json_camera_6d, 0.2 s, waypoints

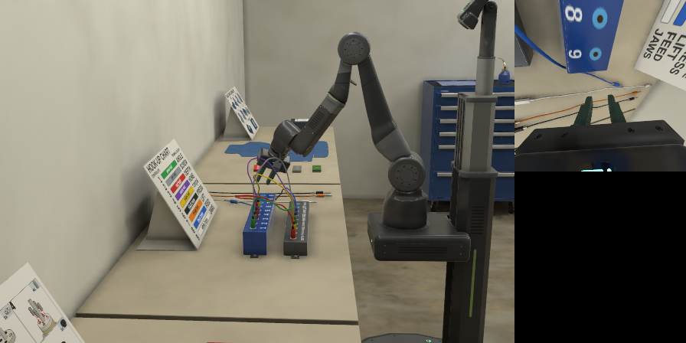R 23 29 2184, -36 71 61, -93 -28 -22, 28. Base. Camera 1487, -2 -97 -25
{"arm": {"position": [0.023, 0.029, 2.184], "rotation": [-0.013, 0.651, -0.759, -0.933, -0.280, -0.225], "gripper": 0.028}, "base": [0.000, 0.000, 0.000]}

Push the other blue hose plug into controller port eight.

{"arm": {"position": [-0.014, 0.036, 2.224], "rotation": [0.178, 0.774, -0.608, -0.897, -0.126, -0.423], "gripper": 0.028}, "base": [0.000, 0.000, 0.000]}
